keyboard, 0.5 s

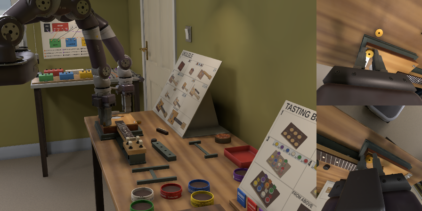R -239 477 1658, 2 100 1, -82 1 57, 22. L -164 472 1859, 0 100 0, 42 0 -91, 22. Base. Camera 549, -1 24 97, 100 3 0

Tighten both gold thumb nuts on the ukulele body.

R> q3 z15 L> a1 w1 q3 z15
